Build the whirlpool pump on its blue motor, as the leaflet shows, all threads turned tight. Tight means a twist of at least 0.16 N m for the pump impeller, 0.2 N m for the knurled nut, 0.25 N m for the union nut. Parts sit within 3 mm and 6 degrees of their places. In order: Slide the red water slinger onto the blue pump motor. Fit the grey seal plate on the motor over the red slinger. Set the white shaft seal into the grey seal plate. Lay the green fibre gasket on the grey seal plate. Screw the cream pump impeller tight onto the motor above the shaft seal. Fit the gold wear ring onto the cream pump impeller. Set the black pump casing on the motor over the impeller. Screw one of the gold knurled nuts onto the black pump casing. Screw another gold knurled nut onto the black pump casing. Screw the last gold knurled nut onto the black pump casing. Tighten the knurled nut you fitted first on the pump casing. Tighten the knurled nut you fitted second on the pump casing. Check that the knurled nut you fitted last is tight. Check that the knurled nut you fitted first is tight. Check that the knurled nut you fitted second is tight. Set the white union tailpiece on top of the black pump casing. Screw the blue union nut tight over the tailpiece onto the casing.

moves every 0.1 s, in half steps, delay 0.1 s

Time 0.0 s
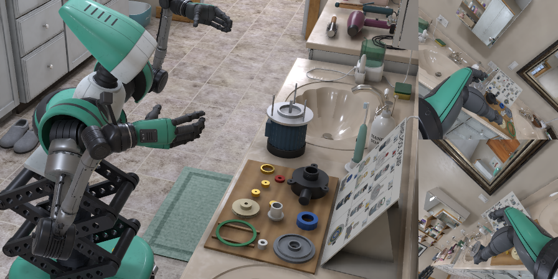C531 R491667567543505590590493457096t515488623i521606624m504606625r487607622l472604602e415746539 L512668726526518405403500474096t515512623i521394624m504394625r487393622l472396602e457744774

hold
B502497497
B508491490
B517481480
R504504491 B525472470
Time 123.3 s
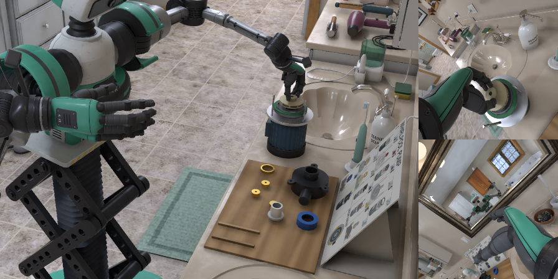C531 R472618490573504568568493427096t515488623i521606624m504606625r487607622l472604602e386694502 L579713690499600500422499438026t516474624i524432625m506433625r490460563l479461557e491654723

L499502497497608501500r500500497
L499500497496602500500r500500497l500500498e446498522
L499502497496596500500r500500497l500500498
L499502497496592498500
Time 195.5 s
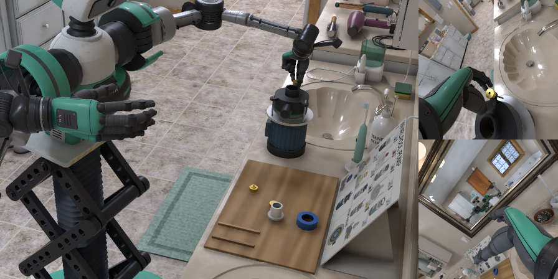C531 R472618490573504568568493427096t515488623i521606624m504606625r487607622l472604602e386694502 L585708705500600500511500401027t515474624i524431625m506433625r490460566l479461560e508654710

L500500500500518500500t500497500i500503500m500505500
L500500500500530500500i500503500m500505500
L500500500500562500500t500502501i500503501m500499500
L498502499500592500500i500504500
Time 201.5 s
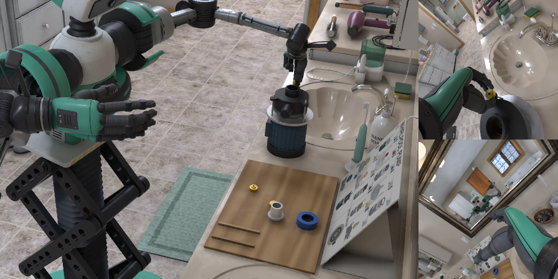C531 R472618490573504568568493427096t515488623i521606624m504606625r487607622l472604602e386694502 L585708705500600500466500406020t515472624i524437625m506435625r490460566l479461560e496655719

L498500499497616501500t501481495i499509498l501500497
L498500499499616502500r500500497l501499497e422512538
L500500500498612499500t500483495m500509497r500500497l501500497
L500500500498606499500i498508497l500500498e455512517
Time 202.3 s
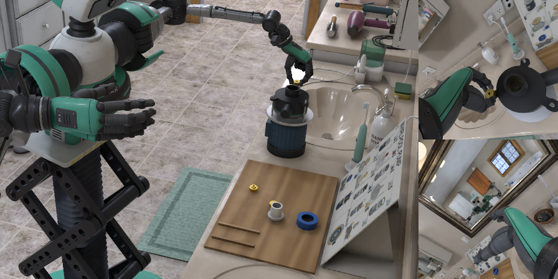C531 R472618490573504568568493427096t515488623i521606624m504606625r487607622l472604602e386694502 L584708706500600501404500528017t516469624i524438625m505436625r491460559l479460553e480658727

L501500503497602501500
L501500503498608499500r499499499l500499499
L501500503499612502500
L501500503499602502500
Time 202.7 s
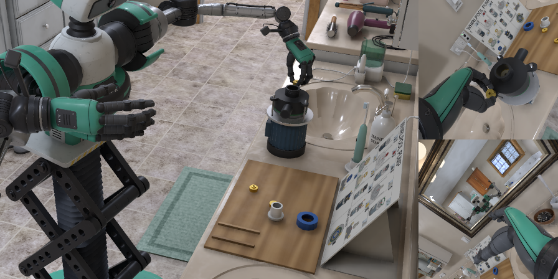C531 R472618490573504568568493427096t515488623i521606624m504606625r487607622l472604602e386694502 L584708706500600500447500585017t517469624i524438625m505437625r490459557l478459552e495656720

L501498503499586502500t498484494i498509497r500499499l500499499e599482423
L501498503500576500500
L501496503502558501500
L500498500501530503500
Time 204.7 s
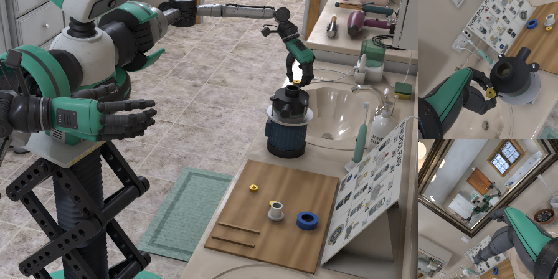C531 R472618490573504568568493427096t515488623i521606624m504606625r487607622l472604602e386694502 L584708706499600501422499563027t517473624i523431625m505431625r490458556l478458551e485659726

L502498496499404497500t498502500r500501507l501502505
L501502498501404498500l500501502
L501500498503400499500t499502500m500499500r500500504l500500502e514494498
L503498499503396499500l501501503
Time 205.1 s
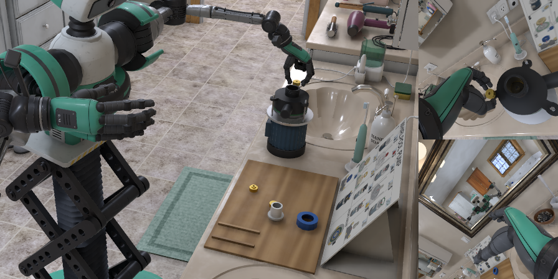C531 R472618490573504568568493427096t515488623i521606624m504606625r487607622l472604602e386694502 L584708706500600499400500498029t515475624i523431625m506431625r490460563l478460556e478658728

L502498501503388499500r500500502
L502498501503384499500t500500501l501501503
L502498501503380499500
L502498501502380501500l500500501
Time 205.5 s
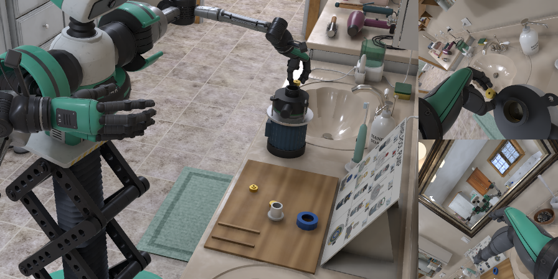C531 R472618490573504568568493427096t515488623i521606624m504606625r487607622l472604602e386694502 L585708706501600499436500423031t515476624i523431625m506430625r490459566l479461559e493656722

L502498501502380501500e598488432
L501496498504394502500
L501496498504436502500
L498500499501476503500
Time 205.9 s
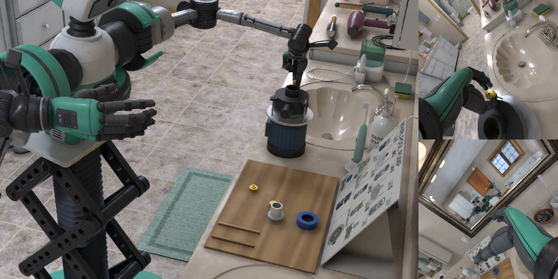C531 R472618490573504568568493427096t515488623i521606624m504606625r487607622l472604602e386693502 L585708705502600499502499400031t515476625i523431625m506430625r490459566l479461559e506654712

hold
hold
hold
L500500500500502500500t500498500m500501500
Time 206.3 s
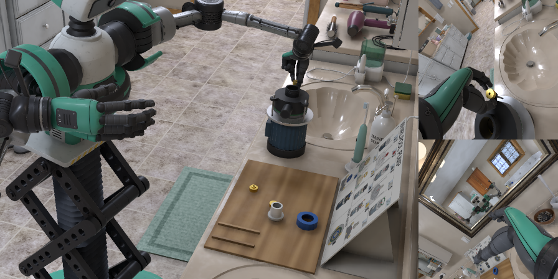C531 R472618490573504568568493427096t515488623i521606624m504606625r487607622l472604602e386694502 L585708705500600500512500401031t515476625i523431625m506430625r490459566l479461559e508654710

L500500500500504500500t500494500i500504500m500505500
L500500500500508500500
L500498500500510500500t500494500m500505500
L497498501500518500500t500495500i500504500m500505500
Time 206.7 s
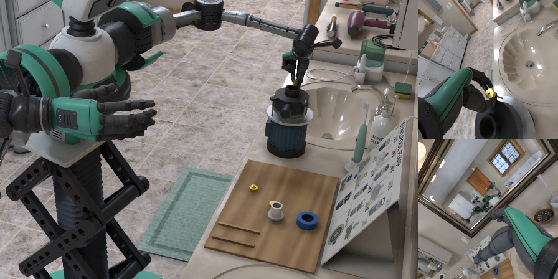C531 R472618490573504568568493427096t515488623i521606624m504606625r487607622l472604602e386694502 L585708705500600500509500400023t515472625i523434625m506434625r490459566l479461559e508654710

L498500499500530500500t500500499m500500499
L500500500499562502500i500504500m500499499
L499502502499592502500t499497499i500499500m500502499
L497500501500610500500t500489498i500503499m500506499r500500499l500500499
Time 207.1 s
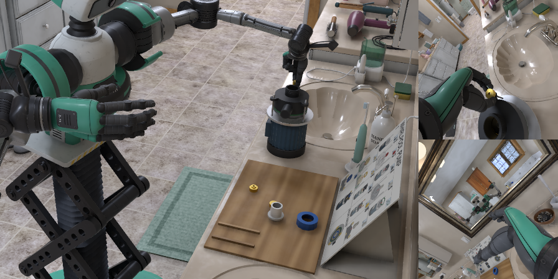C531 R472618490573504568568493427096t515488623i521606624m504606625r487607622l472604602e386694502 L585708705500600500485500401020t516471624i523436625m506434625r490459566l479461559e503655714

Re500502500 L496500500498614499500t500481495i499506498m500509498r500500497l500500497e409516554
L496500500497616501500t500477492i499509497m500511496l501500497
L497502501497614501500t499478493r500500497
L498502504498610499500t499480493r500500497l501499498
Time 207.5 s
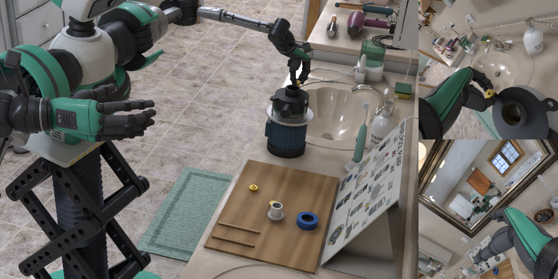C531 R472618489573504568568493427096t515488623i521606624m504606625r487607622l472604602e386694502 L585708705499600500420499440017t517468624i523438625m506435626r490460563l479461557e486657725

L498500504498604499500l500500498
L500500504498600499500i499507498m499511496r500500497l500500498e485510504
L502502505498596499500r500500497l500500498
L502502505498596499500
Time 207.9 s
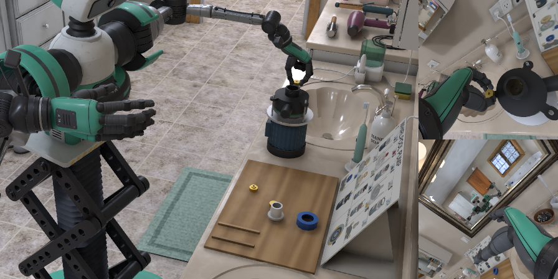C531 R472618490573504568568493427096t515488623i521606624m504606625r487607622l472604602e386694502 L584708705499600501401499510016t517468624i524438624m506435625r490460560l479461555e479658728

L502500505498600499500t498480493i498506498r500499497l500499498
L504502506497604501500
L504502506497610501500
L505500504499610502500t497480493r499499499l500499499
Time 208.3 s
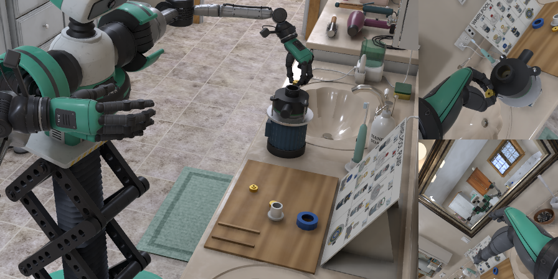C531 R472618489573504568568493427096t515488623i521606624m504606625r487607622l472604602e386694501 L584708706500600500437500578016t518468624i523438625m506436625r491459557l479460552e491657722

L505498504499596502500e604474428
L505498504499582502500
L505498502500570500500t496481493i499507498m500512495r500499499l500499500
L504498500500546500500
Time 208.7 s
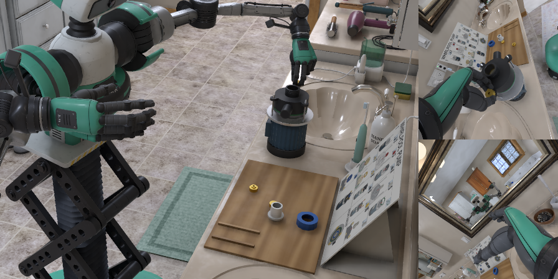C531 R472618490573504568568493427096t515488623i521606624m504606625r487607622l472604602e386694502 L584708706500600500491500600016t518467624i523437625m506435626r490458556l478459551e506654712

L505498498500520500500t495483494i499509498
hold
hold
L505498502500494500500t495486495i499506498m500510496
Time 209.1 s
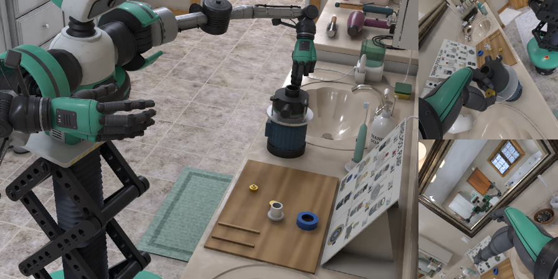C531 R472618490573504568568493427096t515488623i521606624m504606625r487607622l472604602e386694502 L584708706501600500512500599016t518467624i524438625m506435626r490457556l478458551e514654703

L507500505500484500500t498494498i499502499m500504498
L507500505500460500500t501500500i500499500m499500500
L505500502500440500500t501502500i499499500m500499500
L504502502500426500500t500502500i499499500m500499500
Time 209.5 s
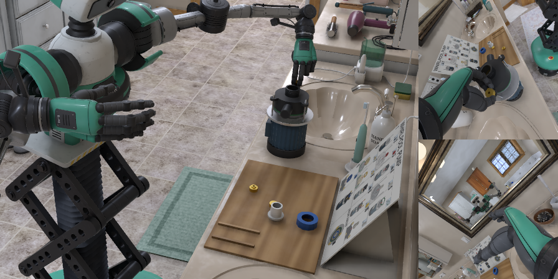C531 R472618489573504568568493427096t515488623i521606624m504606625r487607622l472604602e386694502 L584708706500600500500500600018t518467624i525435626m506433626r490457556l478458551e510654707

L503504499501410498500t499503500i499499500m500498500
Re500500500 L500502496501394498500t499506500i499497499m500496500r500500501l500500501e391530570
L499498493499388497500t498506500i499497499m500497500r500500503l501502503
L500496491499390497500t497505500i499497499r500501504l500501503
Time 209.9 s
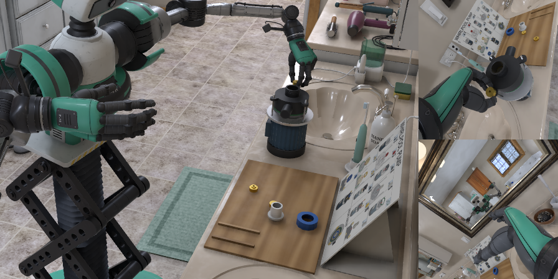C531 R472618490573504568568493427096t515488623i521606624m504606625r487607622l472604602e386694502 L585709707499600501443498582025t518471624i524432626m506431626r490457556l478458551e491657722

L500496496499396497500i500499500m501500499r500502507l501502505
L502496496500400496500r500501504l500501503e462500512
L501498498499404497500r500499503
L501500498501402498500r500500502l500500502
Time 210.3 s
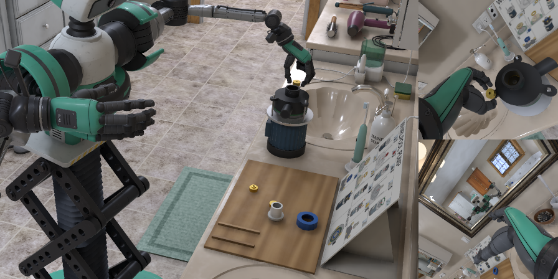C531 R472618490573504568568493427096t515488623i521606624m504606625r487607622l472604602e386694502 L584708706500600500403500523031t516476624i524430625m506430625r490459563l479460556e479659728

L501500498501398498500
L501500498503392499500
L503498499502386501500r500500502l501500501
L502498501502382501500r500500502
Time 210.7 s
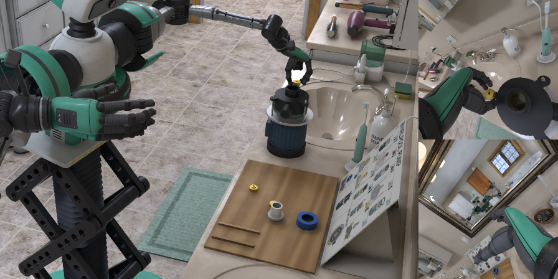C531 R472618490573504568568493427096t515488623i521606624m504606625r487607622l472604602e386694502 L584708706501600499416500445031t516476624i524430625m507430625r490459565l478461558e486656725

L502500501502380501500l500500501
L502500501502380501500r500501500e597488438
L501500498501382503500
L499496497503414503500
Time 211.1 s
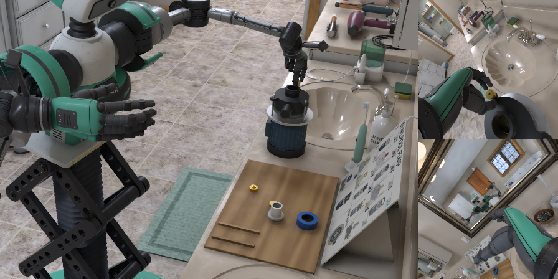C531 R472618490573504568568493427096t515488623i521606624m504606625r487607622l472604602e386693502 L585708706502600499484499401031t516476624i524430625m507430625r490460566l478461559e504654714

L496500498503458503500
hold
hold
hold
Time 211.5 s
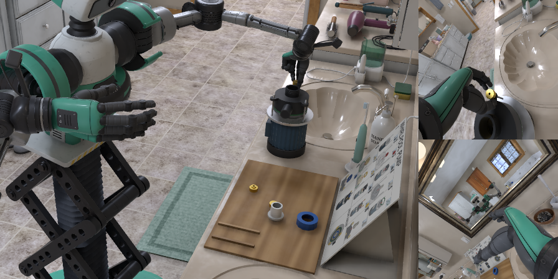C531 R472618490573504568568493427096t515488623i521606624m504606625r487607622l472604602e386694502 L585708706501600500513500401031t516476624i524430625m507430625r490460566l478461559e508654710

L501500498
Lt499496500i500503500m500503500
L500500500500504500500t499495500i500504500m500504500
L500500500500506500500t500495500m500504500
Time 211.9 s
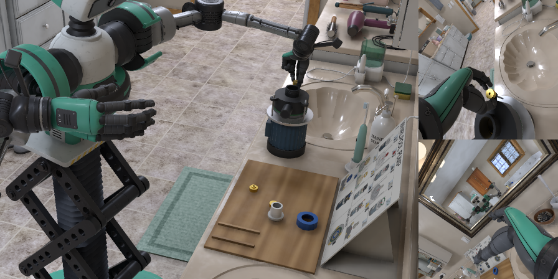C531 R472618490573504568568493427096t515488623i521606624m504606625r487607622l472604602e386694502 L585708705500600500512500401030t515476624i524431625m507430625r490460566l478461559e508654710

L499500502500508500500t500495500i500504500m500504500
L500500500500510500500t500496500i500504500m500504500
L500500500500518500500t500501500i500504500m500499500
L500500500500536500500i500504500
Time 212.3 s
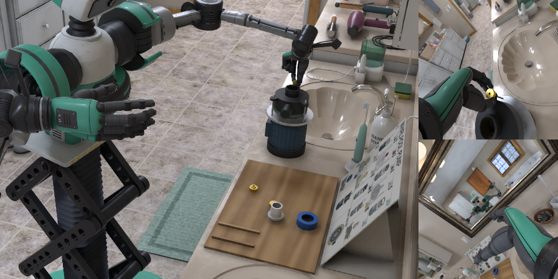C531 R472618490573504568568493427096t515488623i521606624m504606625r487607622l472604602e386694502 L585708705500600500507500400021t515471625i524436625m507434625r490460566l478461559e507654711

L500500500497570501500t500494498i500501499m500503499
L497500501497598501500t501486496i499504498m499507498r500499498l501500498
L496500500497612501500t501483495i499505498m499509497r500500497e413512560
L496500500500614500500t500482494i499507498r500500497l501500497
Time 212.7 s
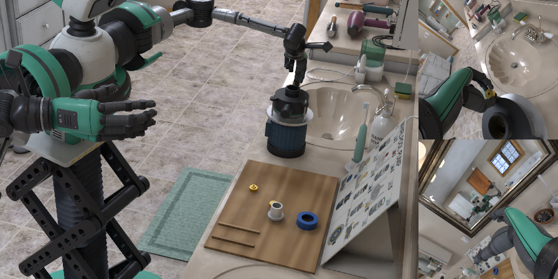C531 R472618490573504568568493427096t515488623i521606624m504606625r487607622l472604602e386694502 L585708705500600500455500411017t516469624i524438624m506435625r490460565l479461558e494655721

Re499502497 L497500503500614500500t499482494i499508498m500509497r500500497e416520542
L498498504498612499500t499482494r500500497l501500498
L498500504496608498500r500500497l500500498
L498500504498604499500r500500497l500500498
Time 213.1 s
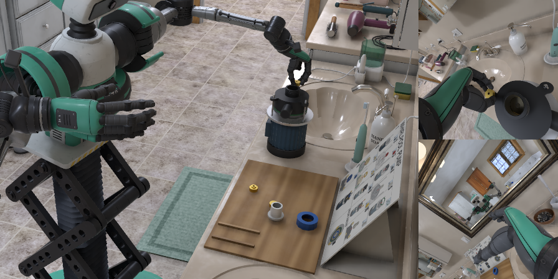C531 R472618489573504568568493427096t515488623i521606624m504606625r487607622l472604602e386694501 L585708705499600500408499461016t517468624i524439625m506436625r490460562l479460556e482658727

Re499500502 L500500504498600499500e490510502
L502500505498596499500t499482494r500499497l500499498
L502500505498596499500
L502500505499600502500
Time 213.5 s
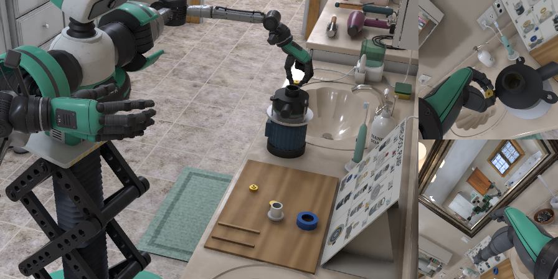C531 R472618489573504568568493427096t515488623i521606624m504606625r487607622l472604602e386694502 L584708705500600500405500530016t517468624i524439625m506436625r491460559l479460553e479659728

L502500505499606502500t498482494r499499499l500499498
L504500506497610501500
L505498504497608501500
L505498504497594501500t497482494r500498499e604472423
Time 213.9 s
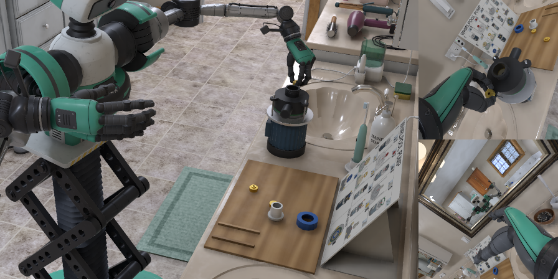C531 R472618489573504568568493427096t515488623i521606624m504606625r487607622l472604602e386694502 L584708706500600500457500590016t517468624i524438625m506436625r490459557l478459551e498656719

L505498504499580502500
L505496502500566500500
L504498500500540500500
L503496499500516500500
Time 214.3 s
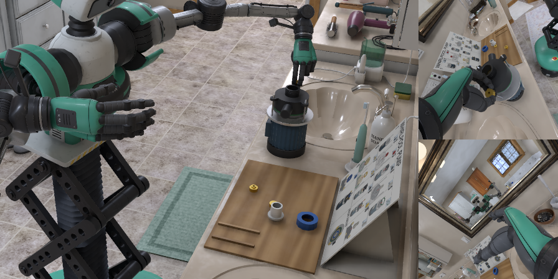C531 R472618490573504568568493427096t515488623i521606624m504606625r487607622l472604602e386694502 L584708706500600500505500600016t517467624i524437625m506435625r490457556l478459551e511654706

L503496499
Lt496484494i498509497m500511496
L504498500500498500500t497489496i499506498m500508497
L505498502500492500500t499497499i500502499m500502499
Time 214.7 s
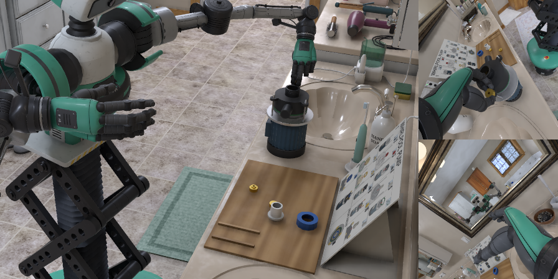C531 R472618490573504568568493427096t515488623i521606624m504606625r487607622l472604602e386694502 L584708706500600500512500599016t516467624i524437625m506435625r490457556l478459551e514654703

L507498505500482500500t500501500i500499500m499500500
L505500504502460501500t500501500i500499500m499499500
L504500502502440501500t500502500i499499500m500499500
L500500500501426498500t500503500i499499500m500498500
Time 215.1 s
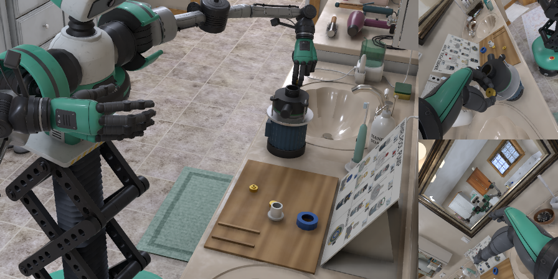C531 R472618489573504568568493427096t515488623i521606624m504606625r487607622l472604602e386693502 L585708706500600500499500600020t517468624i525435625m506433626r490457556l478459551e510654707

L499500497499410497500t500506500i499496499m500496499r500501502l500501501
L500500496499394497500t499506500r500502504l500501503e390534565
L501498494499388497500i499497500m500499500r500503505l501502507
L501498494499392497500i500499500m500501500r500501506
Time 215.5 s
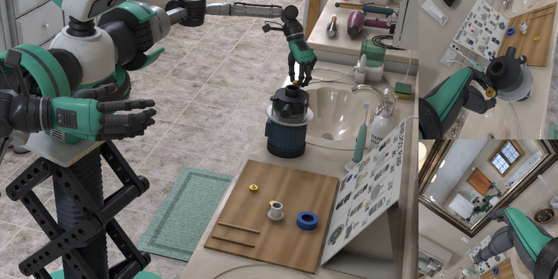C531 R472618490573504568568493427096t515488623i521606624m504606625r487607622l472604602e386694502 L585709707499600501435499576030t516474624i524431625m506429625r490459559l478460553e487659725

L500496496499396497500t499501500l500500503e440508522
L500496496499400497500i500501500m500501500r500500504l500500502
L502496496499402497500r500500502l500500502
L501500498501400498500r500500502
